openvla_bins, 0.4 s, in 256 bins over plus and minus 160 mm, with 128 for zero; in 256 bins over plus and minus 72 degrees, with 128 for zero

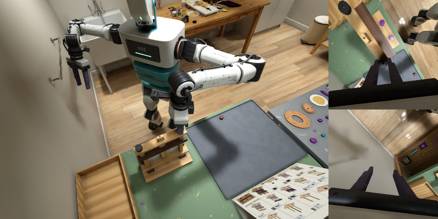R -497 -150 951, -9 80 59, 88 34 -33, 66. L 67 76 647, 8 58 81, 3 -81 58, 28. Base. Camera 906, -8 -58 -81

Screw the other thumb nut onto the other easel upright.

128 128 128 128 128 128 132 129 132 134 128 128 128 39 128 128 128
